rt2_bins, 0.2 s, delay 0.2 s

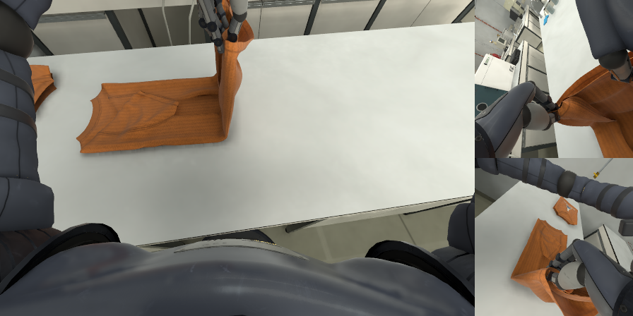R 447 46 256, 0 1 -100, 1 100 1, 0, tips 15 38 125, 22 51 126, 3 50 125, -12 46 122, -28 48 109. L 630 76 256, 23 10 -97, -40 92 0, 0, tips 13 -42 124, 21 -51 126, 5 -51 126, -13 -47 122, -28 -49 109. Base. Head 3 62. Camera 114 4 444, 47 3 -88, 5 -100 0

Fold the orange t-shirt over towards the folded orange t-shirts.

0 125 142 135 128 128 128 255 128 128 128 128 128 128 128 128 128 128 128 128 128 128 128 126 142 136 128 128 128 255 128 128 128 128 128 128 128 128 128 128 128 128 128 128 128 128 128 128 128 128
